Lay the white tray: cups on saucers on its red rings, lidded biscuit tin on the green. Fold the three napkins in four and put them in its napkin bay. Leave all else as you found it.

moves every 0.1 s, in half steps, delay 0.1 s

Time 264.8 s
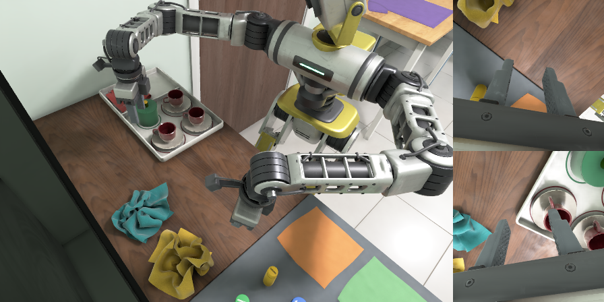C550 R447649408500600500509500600049e458612479 L515652334486598516531489595038e595601332

R533514434500480500500 L475498507491472489500
R533516437500482500496 L478500507491474489497
R531518441500482500500 L478500507493476490500
R530520447498482501496 L479498506493478490500
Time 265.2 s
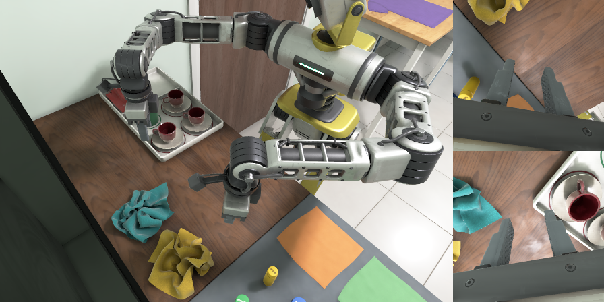C550 R454652393500600500494500600040e458613465 L510652336493599507509493599035e587598336

R529522453498484501500 L482498506493478490500
R526522458500486500496e506502462 L484498505494480492497
R522522463500488500500e506502465 L485500504495482494500
R518522471500490500500e505504476 L486500505496486495500
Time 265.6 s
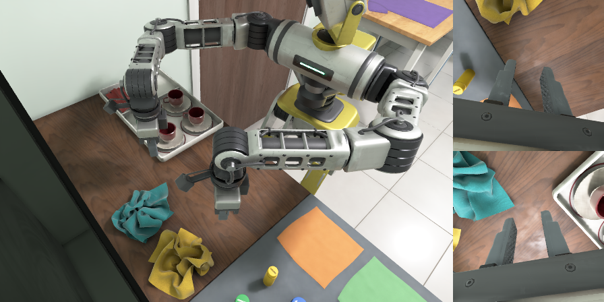C550 R460657383500600500483500598032e459614455 L506651337498600502493498600032e579596340

R511514484 L492500503498492497500
hold
hold
hold
hold
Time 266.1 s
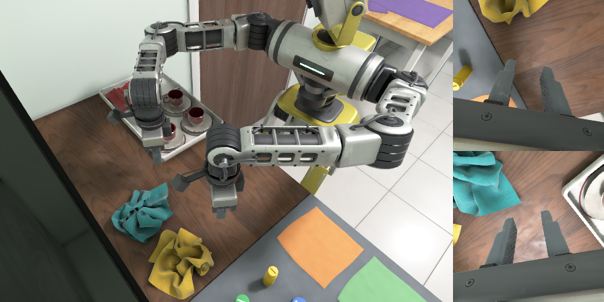C550 R462659380500600500479500598032e460614452 L504652337500600500487500599032e576596343

hold
R502524486500498500500
R505546471500496500500
R508556464500494500500
R507554467500494500500
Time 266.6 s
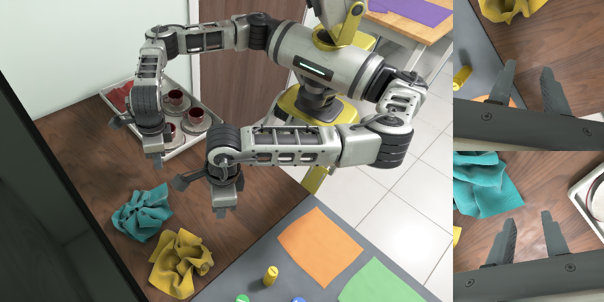C550 R463664377500600500478500598032e461617449 L504652337500600500488500599032e576596343

R507554467500496500500
R506552468498496501500
R504546482
R501538494
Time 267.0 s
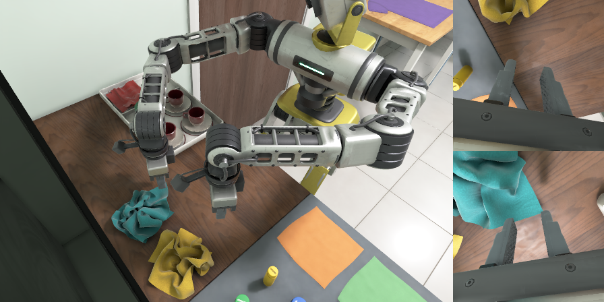C550 R464676370500600500474500597032e464622442 L504652337500600500488500599032e576596343

R500534500
R500532500
R500524500
R502514499
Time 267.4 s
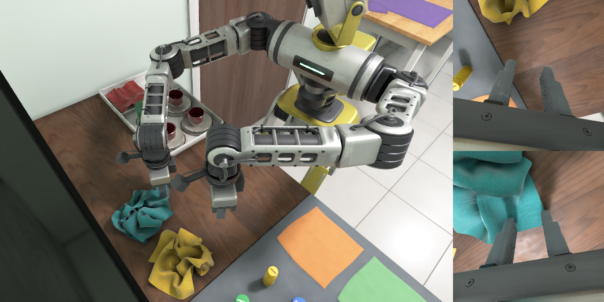C550 R464684369500600500474500597032e465626442 L504652337500600500488500599032e576596343

R500510500
R500510500
hold
R500504500500500500497
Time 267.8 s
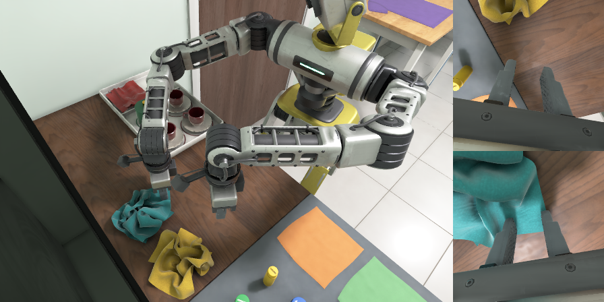C550 R465686369500600500474500597032e465627442 L504652337500600500488500599032e576596343

R500504500500500500496
hold
R498504501500500500503
hold
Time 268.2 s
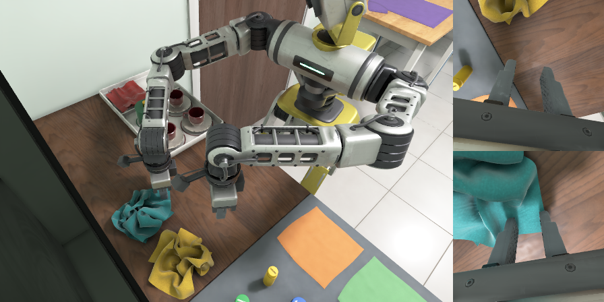C550 R465686369500600500474500597028e465627442 L504652337500600500488500599032e576596343

hold
R500504497502500499493
R502504496502500499490
R501504494500500500500
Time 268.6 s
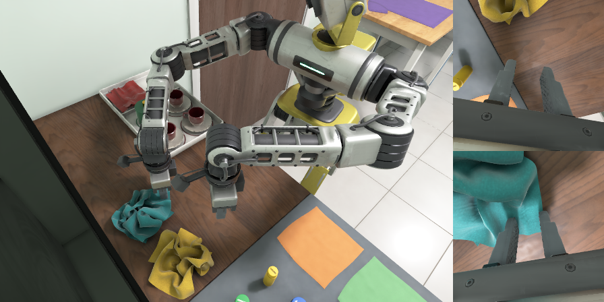C550 R464686369500600500474500597024e465627441 L504652337500600500488500599032e576596343

R501504494500500500493
R501504494
R502504496500500500496
R502504493
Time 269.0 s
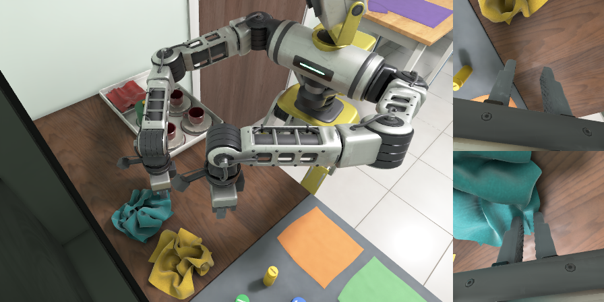C550 R465686368500600500474500597014e466627440 L504652337500600500488500599032e576596343

R502504493500500500495
R502504493500500500495
R502504493
hold
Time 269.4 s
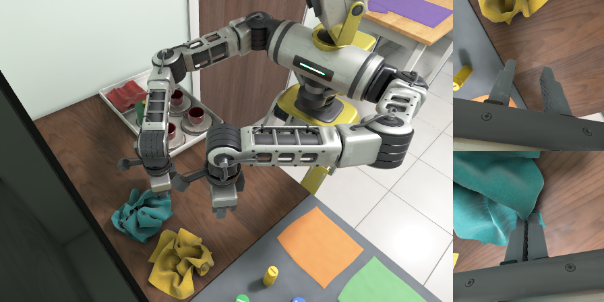C550 R465686367500600500474500597002e466627439 L504652337500600500488500599032e576596343

R500504497
hold
hold
R500492500
R500482503e495484504
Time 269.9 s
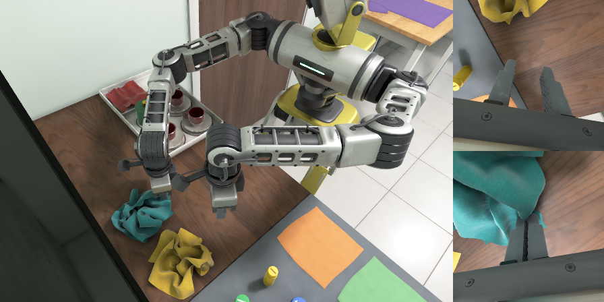C550 R465686366500600500474500597002e467627438 L504652337500600500488500599032e576596343

R499474506
R499472506
R498472504
R500476503
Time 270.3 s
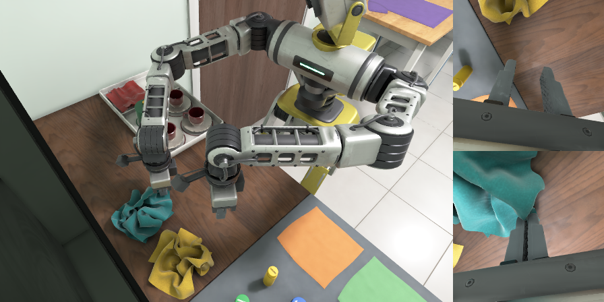C550 R465681367500600500474500597002e465624439 L504652337500600500488500599032e576596343

R500484503
hold
hold
hold
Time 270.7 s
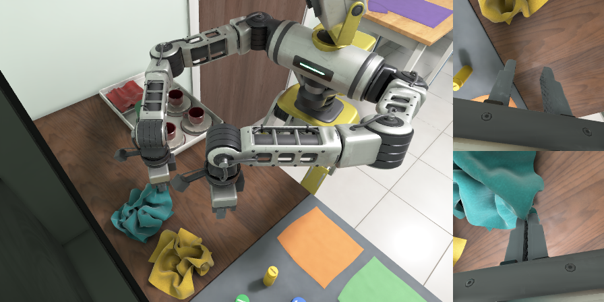C550 R465678367500600500474500597002e465623440 L504652337500600500488500599032e576596343

R501494504500498500500 L495504504500496500500
R500488513 L490508507500494500500
R498482517500496500500 L486512508500492500500
R497480520500496500500 L485514507500490500500
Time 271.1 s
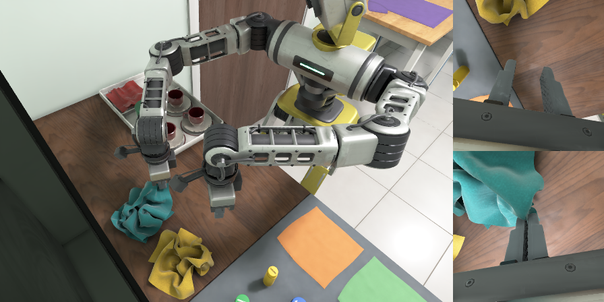C550 R465676369500600500473500596002e464622441 L503653338500600500485500599032e575597343

R498478524500496500500 L484516509500488500500
R497478525500496500500 L483516511500486500500
R497476525500496500500 L483516511500486500500
R499474526500494500500 L483518511498486501500
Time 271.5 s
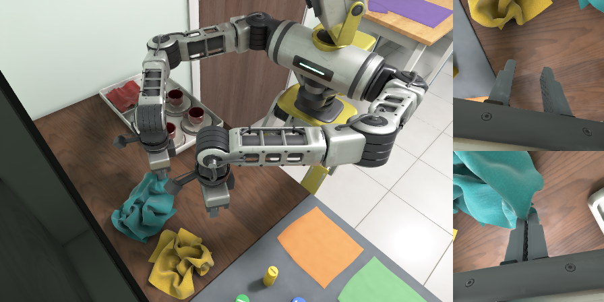C550 R464671374500600500470500595002e462620446 L499656340500600501475500597032e572599345

R498472527 L480518510498486501500
R498474527502496499500 L480516510500486500500
R498476527502494499500 L480516510500486500500
R498476524500494500500 L483516511500488500500
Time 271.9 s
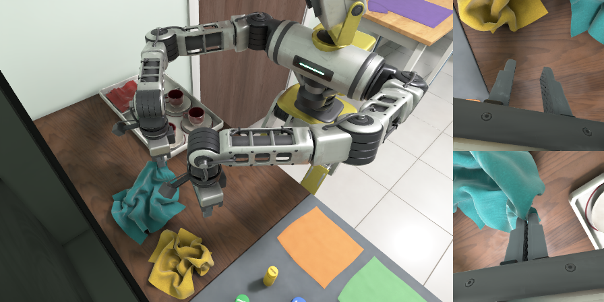C550 R464666380500600500466500594002e460618451 L495660343500600500465500594032e567601348

R498476524500496500500 L484516509500488500500
R499478521 L484514509500488500500
R498482517500496500500 L486512508500490500500
R498486514 L489510506500494500500
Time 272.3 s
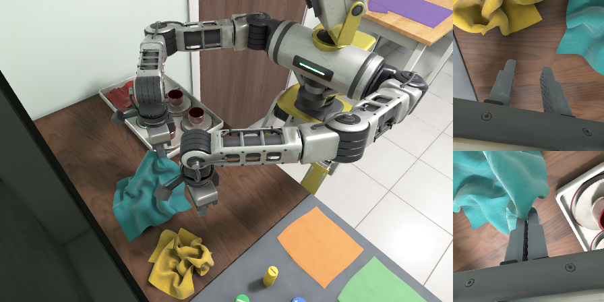C550 R463660385500600499464500593002e459616456 L492663345500600500457500590032e564604352

R500492510 L495506504500496500500
L498502501
hold
hold
hold
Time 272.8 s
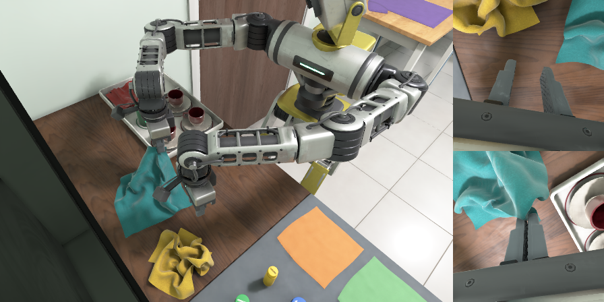C550 R463659387500600500462500593002e459616458 L490664345500600500454500589032e562605353

hold
R497504500496494498500 L491504517500498500500
R496506501492490496500 L478512534500494500500
R494506502491490494500 L474516542500492500500
R494506502491490494500 L476518541500492500500
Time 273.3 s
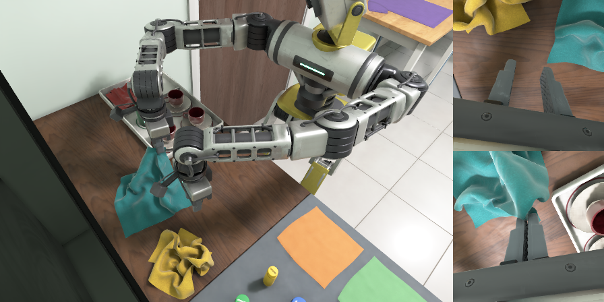C550 R463660387502600496458505591002e458616460 L487666350500600500452500587032e560606356

R495508504491490494500 L476520538500492500500e478508534
R497508502489488496500 L478524537500492500500
R496506501489488496500 L480528533498490501500
R496506501491490494500 L483536531498492501500
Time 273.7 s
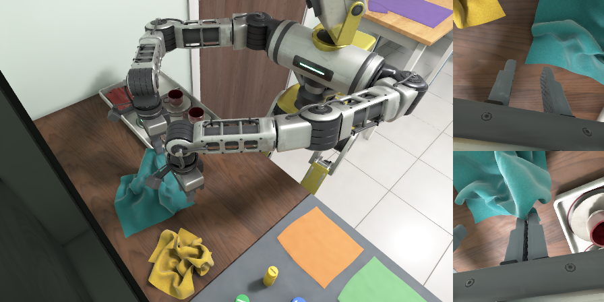C550 R462661387506599489451513586002e458618464 L483671358500600500446500584032e555609363

R494506502491490494500e499498521 L487540523500492500500
R495506504491490494500 L491542514500492500500
R497504502493494498500 L495536506
L498528501
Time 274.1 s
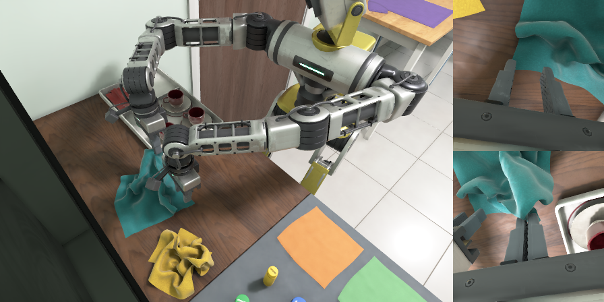C550 R461663388511598483446521581002e457619468 L480679363500600500441500581032e551615368

L500524500
L500524500
L500518500
L500512500
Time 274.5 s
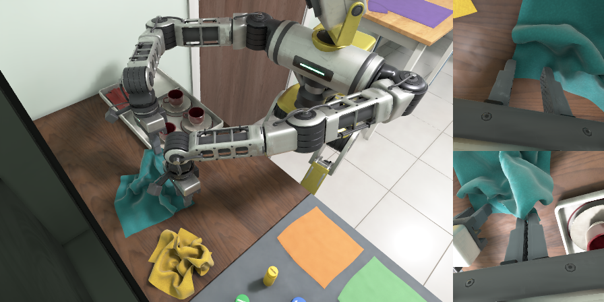C550 R460663388511598482445521581002e457619469 L480685363500600500441500581032e551618369

L500510500
L500510500
hold
L500504500500500500497
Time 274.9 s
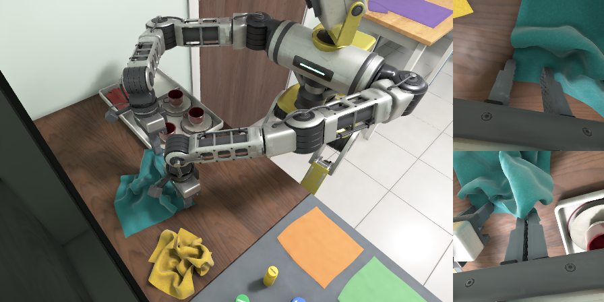C550 R460663388511598482445521581002e457619469 L480686363500600500441500581032e551620370

L500504500500500500509
hold
hold
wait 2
L500504500500500500493
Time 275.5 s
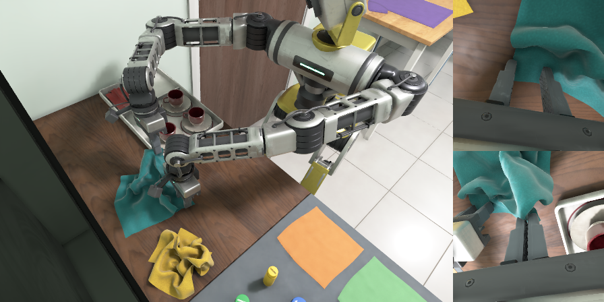C550 R460663388511598482445521581002e457619469 L480686363500600500441500581031e551620370

hold
hold
hold
L500504500500500500496
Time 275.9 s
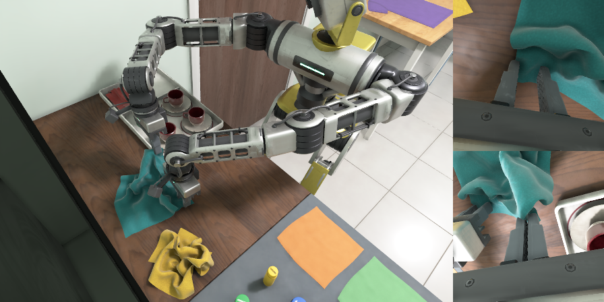C550 R460663388511598482445521581002e457619469 L480686363500600500441500581024e551620370

hold
hold
hold
L498504501502500499494
hold
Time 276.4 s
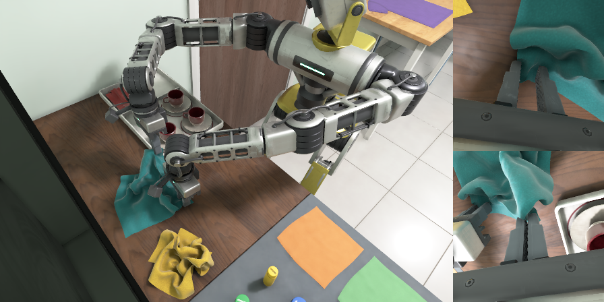C550 R460663388511598482445521581002e457619469 L480686363500600500441500581014e551620370

hold
hold
L501504502500500500496
hold
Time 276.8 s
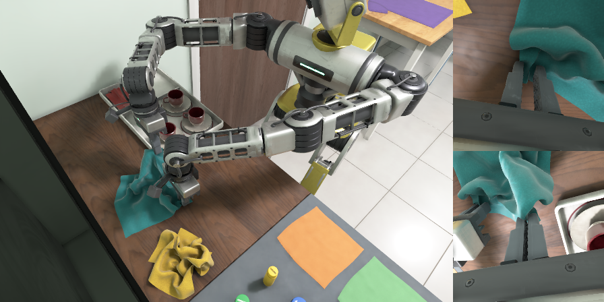C550 R460663388511598482445521581002e457619469 L479686363500600500441500581011e550620371

L500504500
hold
L501504502500500500495
L500504503500500500495
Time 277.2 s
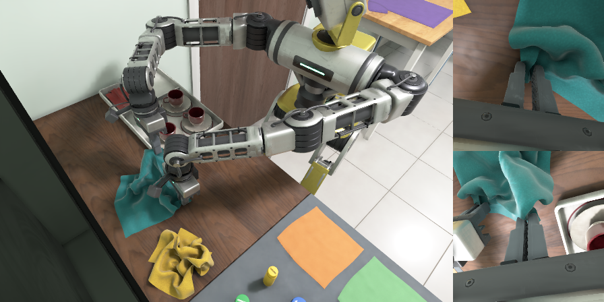C550 R460663388511598482445521581002e457619469 L479686363500600500441500581006e550620371

hold
hold
hold
L503494498500498500490
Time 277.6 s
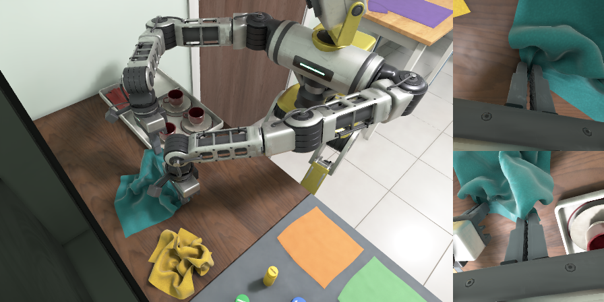C550 R460663388511598482445521581002e457619469 L479686363500600500441500581006e550620371

L508484497500496500500
L510476493500496500500
L508474494
L508476494500496500500
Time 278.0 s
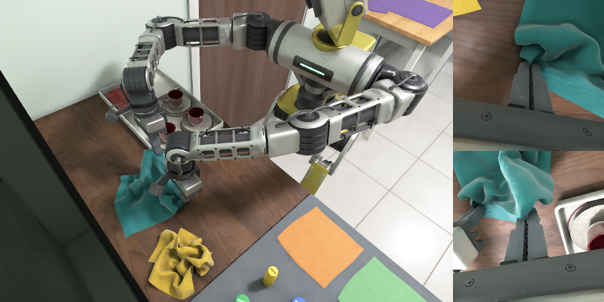C550 R460663388511598482445521581002e457619469 L481683362500600500439500580002e552617367

L509476496
Re499500498 L510476493502496499500e509476486
L508480494
L505488496500498500500
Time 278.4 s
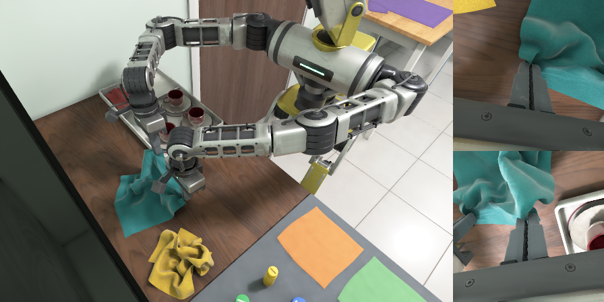C550 R460663388511598482445521581002e457619469 L483678361500600500437500578002e554613363

hold
hold
hold
R504492499506496501500 L508478497502498499500
R507484500512490503500 L517456492502496496500
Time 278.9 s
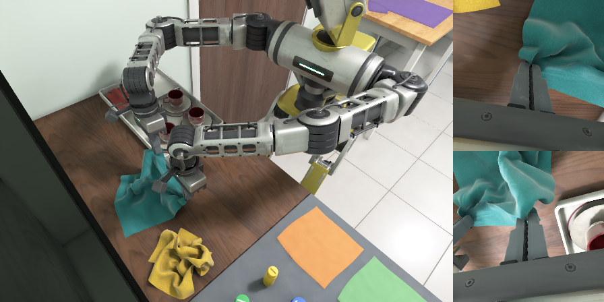C550 R460663388511598482445521581002e457619469 L483677361500600500437500578002e555611362

R509480498515490503500 L520448490504496495500
R508480501515490503500 L520450493506498495500
R507480502515490503500 L518448491505496496500
R507480500515490503500 L520448493504496495500
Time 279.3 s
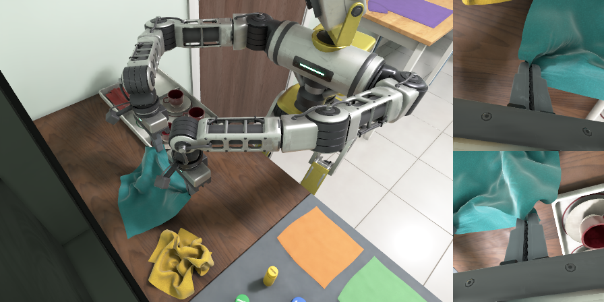C550 R462659388510599493439512579002e458616463 L487666359503600503435500576002e557606359

R507480500514490505500 L520448493504496495500
R508478501514492505500 L520450493504498495500
R513462500510494500500 L521446491504498495500e512466496
R520448500506498495500e505458481 L522442496504500495500
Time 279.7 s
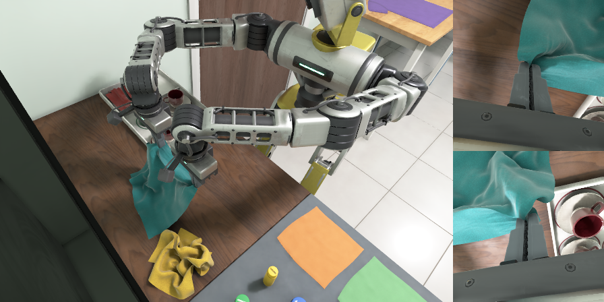C550 R464654388507600504434501575002e459613456 L491655357506600506433500574002e560601357

R524440502505500496500e507442492 L527440499505500494500
R528442504505500496500e509440496 L532444503505500494500
R533446507505500494500e510444497 L535446503504500495500
R537448509505500494500e511448501 L539448508504500495500
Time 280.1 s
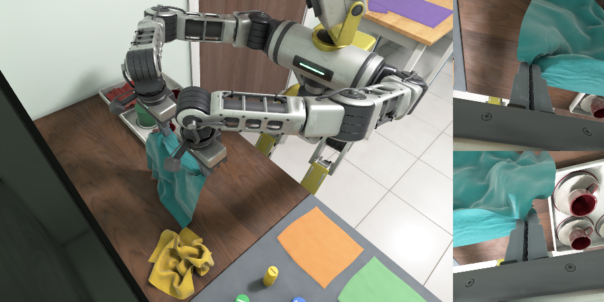C550 R469642388509599509433500574002e460602454 L497642357510599509433500574002e563593356

R541452514506500495500e511454501 L544452512505498494500
R546456518506500495500e511458504 L548456514505498494500
R549462521504500495500e507470510 L549460515505500494500
R550466522504500495500e506478508 L552466518505500494500
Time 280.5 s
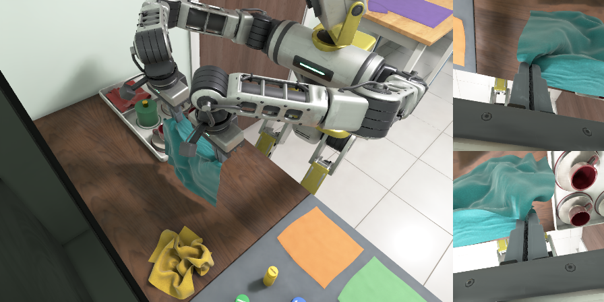C550 R478631391514598512433500574002e463592454 L506632360514598513433500574002e570587351

R552470525506502495500 L557472522505500494500
R555476526506500495500 L558476523505500494500
R556482527505500494500 L559480525505500494500
R556484530505500494500 L558484526504500492500
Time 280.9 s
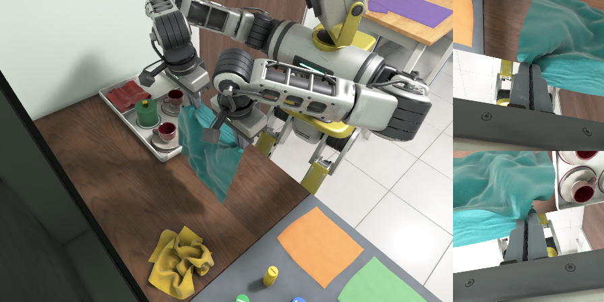C550 R490625396517597515433500574002e464588456 L518625365517597516433499574002e579583347

R557488532506500495500 L559488528502500493500
R557492532506500495500 L560492529504500495500
R557494532505500494500 L560494529505500494500e541490484
R557496535505500494500 L560496529505500494500
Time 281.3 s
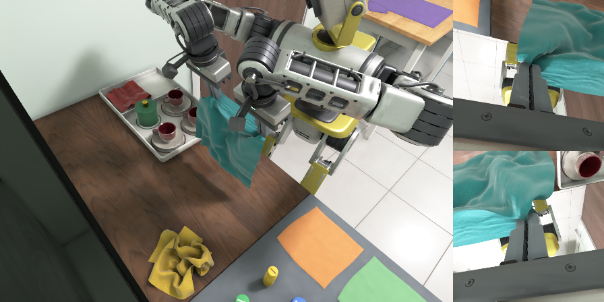C550 R502622402521596519433500574002e464586457 L530622371521596519433500574002e588581342

R557500535506500495500e503490508 L559500531505500494500
R553502533505500496500 L555502529505500494500
R533502520503500498500 L536502518
hold
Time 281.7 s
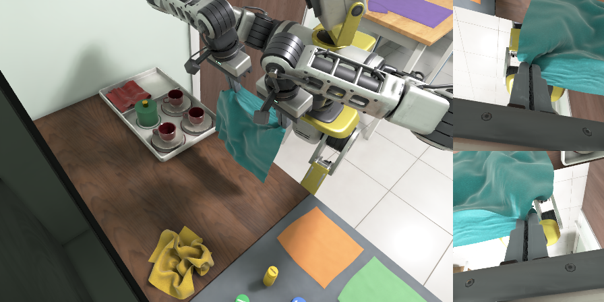C550 R515622409525594522433500574002e465584458 L543621378524594523433499574002e596580339

R500502503 L502502499
hold
L502502499499500498500
hold
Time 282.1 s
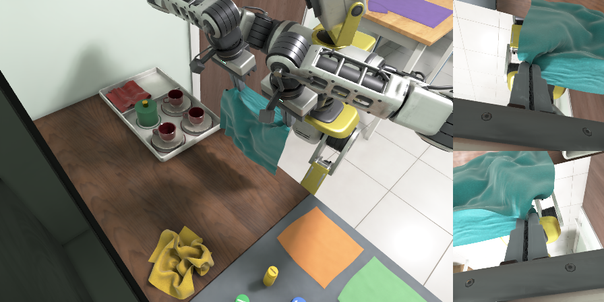C550 R516622410525594522433500574002e465584458 L544621379525594523433499574002e597580339

hold
hold
hold
hold
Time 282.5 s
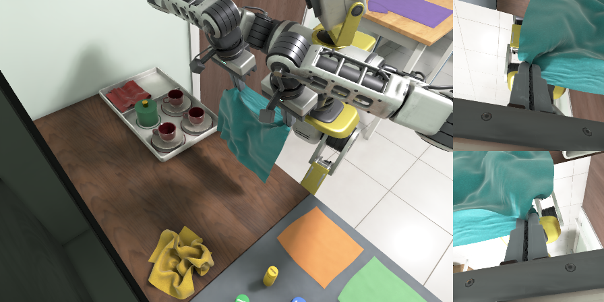C550 R516622410525594522433500574002e465584458 L544621379525594523433499574002e597580339

hold
hold
hold
hold
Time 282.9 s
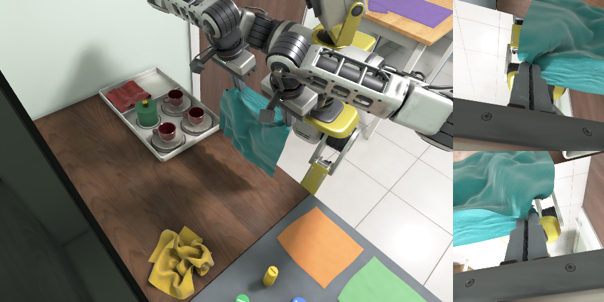C550 R516622410526594522433501574002e465584458 L544621379525594523433499574002e597580339

hold
hold
hold
R494520499502500499500 L496522495500500497500
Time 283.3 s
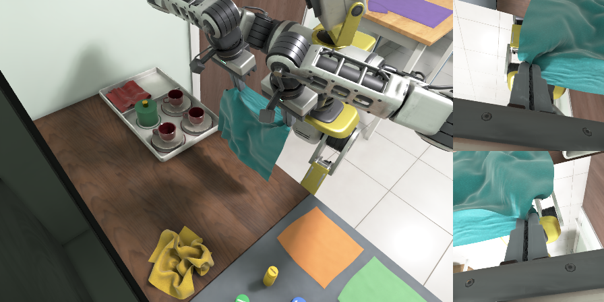C550 R516622410526594522433501574002e465584458 L544621379525594523433499574002e597580339

R492540496503500498500 L494542492502500496500
R490548493503500498500 L493548490504500495500
R487546493503500498500 L491546489502500496500
R486544491505498496500 L487544487502500496500e485518497
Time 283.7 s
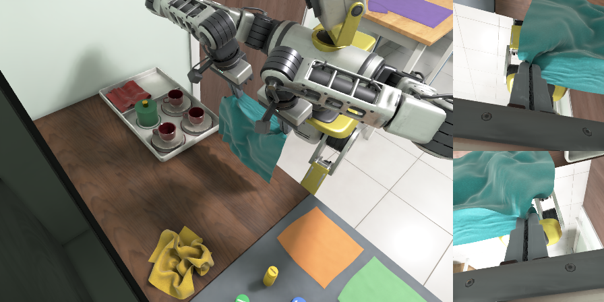C550 R515628409527593523433501574002e464588458 L543628378527593525433499574002e595584338

R481542489505498496500 L483542485504500495500
R478540484505500496500 L480540480504500495500
R475536481506500495500 L477538477502500493500
R471536479506500495500 L476538475504500492500
